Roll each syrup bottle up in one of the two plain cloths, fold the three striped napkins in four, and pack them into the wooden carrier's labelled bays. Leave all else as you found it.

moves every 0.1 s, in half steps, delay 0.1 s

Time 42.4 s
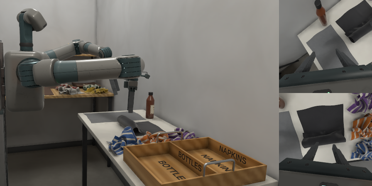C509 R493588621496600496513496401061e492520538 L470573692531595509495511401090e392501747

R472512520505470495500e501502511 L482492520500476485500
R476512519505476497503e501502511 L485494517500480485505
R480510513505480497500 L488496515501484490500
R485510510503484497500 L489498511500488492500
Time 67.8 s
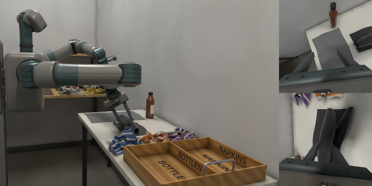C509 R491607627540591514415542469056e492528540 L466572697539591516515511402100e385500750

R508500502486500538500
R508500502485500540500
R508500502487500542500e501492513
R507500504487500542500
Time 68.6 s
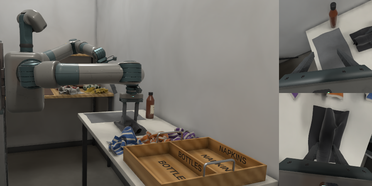C509 R494607628491599496407490465056e493528547 L467572697539591516515511402100e385500750

R508498502485500542500
R507498504485500540500
R508498502486500538500
R508498502486500536500
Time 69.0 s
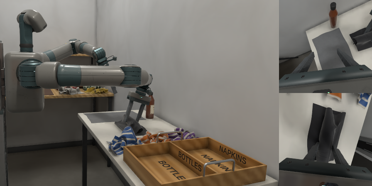C509 R495607629469594489411467467056e493532554 L466572697539591516515511402100e385500750

R506498502487500534500
R505498503489500532500
R503498503490500528500
R504498501493500519500
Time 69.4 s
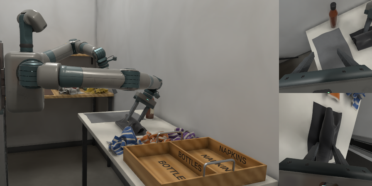C509 R497607629451585482420447471056e492537565 L467572697539591516515511402100e385500750

hold
hold
hold
hold
R494492498502500494500
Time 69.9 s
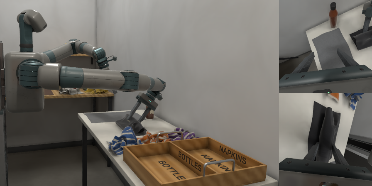C509 R497607629446581480424442472056e490539571 L466572697539591516515511402100e385500750

R491484496505498489500
R485476494507498481500
R483474493510500478500
R481478493511500476500
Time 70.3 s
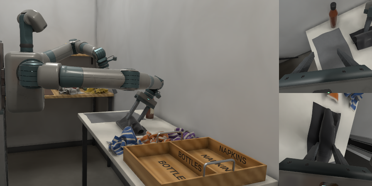C509 R496605629451585481420447470056e491537566 L467572697539591516515511402100e385500750

R481484493511500474500
R479488492509500473500
R479490492510500472500
R477492492510500470500e499466448
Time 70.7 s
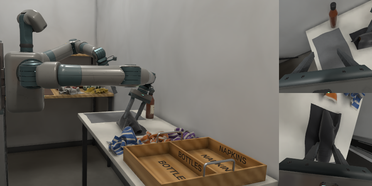C509 R493602628465593487413463467056e493531556 L467572697539591516515511402100e385500750

R478494490513500468505
R476494489513502468500
R474494489513502468500
R472496490513500466500
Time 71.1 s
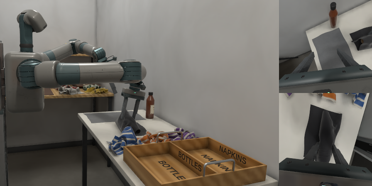C509 R489601626486599494407485465056e492525545 L467572697539591516515511402100e385500750

R472496490513500466500
R470496490513500468500
R470498488513500468500
R468498487513500468500
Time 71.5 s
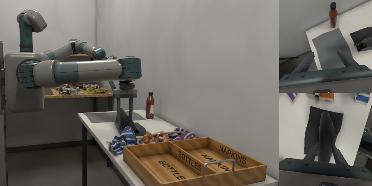C509 R485601625504600501406504465056e492522541 L466572697539591516515511402100e385500750

R468498487513500468500
R466500487512500470500
R466500489510500470500e500492506
R466502489510500472500e500494516
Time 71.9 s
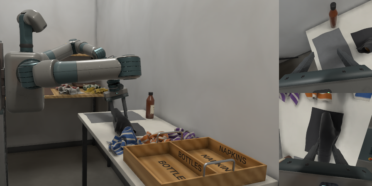C509 R480601623523597508409524466056e492521538 L466572697539591516515511402100e385500750

R466502489510500472500
R466502489509500473500
R468502487509500475500
R470504490508500477500
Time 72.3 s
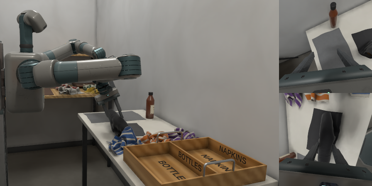C509 R474602621541590515415543468056e492521543 L466572697539591516515511402100e385500750

R473504491508500479500
hold
R490500497
hold
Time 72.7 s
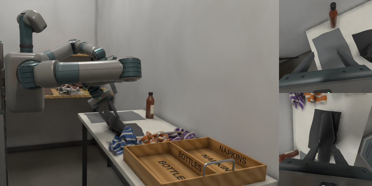C509 R471602619550585518421553470056e492524547 L466572697539591516515511402100e385500750

R496500499501500498500
hold
hold
hold
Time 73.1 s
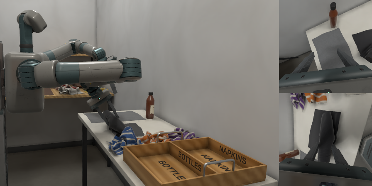C509 R471603619550584518421554470056e492524548 L467572697539591516515511402100e385500750

hold
R501504498500500506500
R502506499498500514500
R504510499494500521500
R508510502493500525500
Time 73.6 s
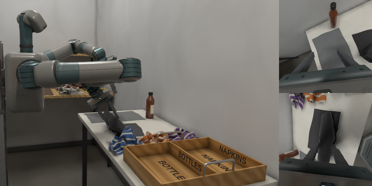C509 R471603619548586518419551470056e492524546 L466572697539591516515511402100e385500750

R508510502490500528500
R508510502490500528500e496490474
R508510502490500530500e497488481
R508512502489500532505
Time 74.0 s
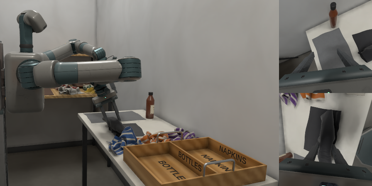C509 R473605620532594512412534467054e492522540 L466572697539591516515511402100e385500750

R508516502488500536500
R506518502488500536500
R506520502486500538500
R504520501486498538500
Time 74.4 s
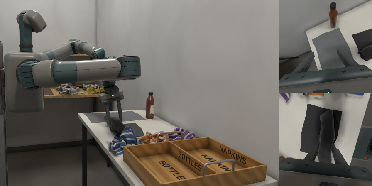C509 R474605621512599505407514466054e492522538 L466572697539591516515511402100e385500750

R504520501485498540500
R502518501485498540500
R502518501485500540505
R501518498486500538500
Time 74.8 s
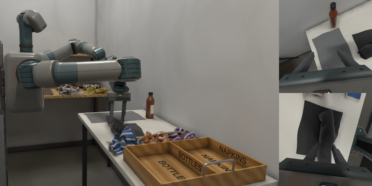C509 R476605621493600498407493465055e492524540 L466572697539591516515511402100e385500750

R501516498486500538500
R501516498486498536500
R501514498487498534500
R502512499487500532505
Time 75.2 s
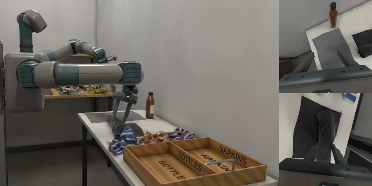C509 R477605622471595490411470466055e493528545 L466572697539591516515511402100e385500750

R502512499488500530500
R502510499488500530500
R501510498489498526500
R501510498490498522500e499524537
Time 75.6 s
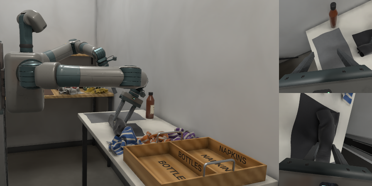C509 R478606622454587484418452469055e493533551 L466572697539591516515511402100e385500750

R499510498494498515500e499514527
R499508498496500507500
hold
hold
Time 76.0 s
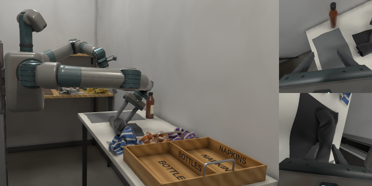C509 R479605623445581481424441471055e493536555 L466572697539591516515511402100e385500750

hold
hold
R495508497498500499510
R493504496498500499517
R493498496
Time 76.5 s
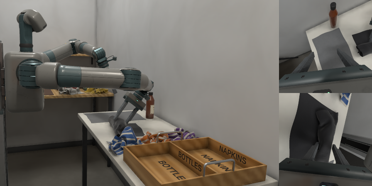C509 R478606622445581480425441471072e493536556 L466572697539591516515511402100e385500750

R499486498501500498504
R504478499
R510476503
R510482503
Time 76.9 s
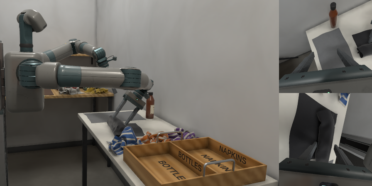C509 R479603622445581480424442471076e493535555 L466571697539591516515511402100e385500750

hold
hold
hold
hold
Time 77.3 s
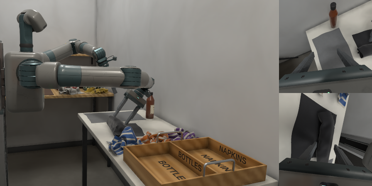C509 R480602623445581480424442471076e493534556 L466572697539591516515511402100e385500750

hold
R502488501501504496500
R507474504503506490500
R511460505504512485500
R511458505505512481500
R509466504505508483500
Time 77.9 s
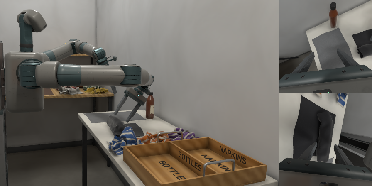C509 R481597624449585484420447474076e493529553 L466572697539591516515511402100e385500750

R506478502506498485500
R502488501507486489500
R501492498510474492500
R499494496510468494500
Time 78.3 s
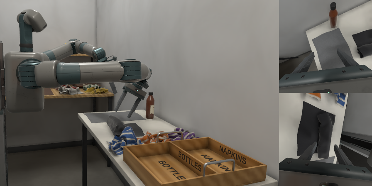C509 R482593624457589486416455470076e493525551 L466572697539591516515511402100e385500750

R497496495512464495497
R495496495512462493500
R495496495512460493500e499488498
R495496495512460493500
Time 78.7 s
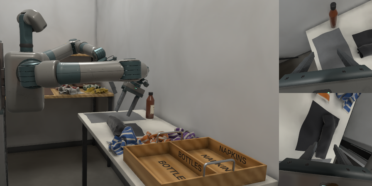C509 R482592624462591484422460452073e492525551 L466572697539591516515511402100e385500750

R495496495512458493500
R495498495512458493500
R493498494513456491500
R493498494513456491500
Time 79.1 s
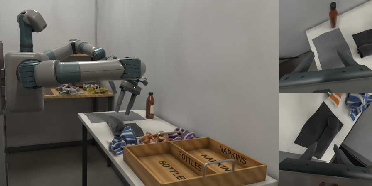C509 R482591623470594483435467432073e492523550 L466572697539591516515511402100e385500750

R493498494513456491497
R491498494514456493497
R491498496514456493500
R491498496512456493500
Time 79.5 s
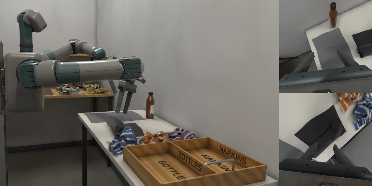C509 R481591622480597484454476415070e492523548 L466572697539591516515511402100e385500750

R491500496513458491500
R491500496512458493500
R491500496512460493500e499496481
R491500496512460493500
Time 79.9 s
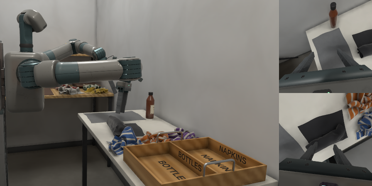C509 R479591621489599488479486403070e492523544 L466572697539591516515511402100e385500750

R491498496512462493500
R491500496510464494500
R491500496510468494497
R490500497510470494500
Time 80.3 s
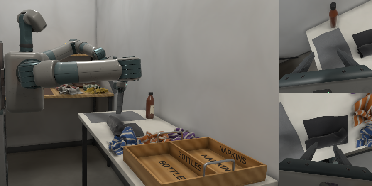C509 R478590621494600492499492400070e492522542 L466572697539591516515511402100e385500750

R490500497510472494500
R491500496507474496500
R493500496505478495500
R492500498505482497500
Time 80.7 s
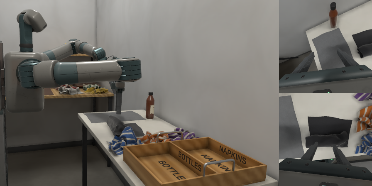C509 R477590620498600497516497401067e492523539 L466572697539591516515511402100e385500750

R492500498505486497500
R494500498502490499500
hold
hold
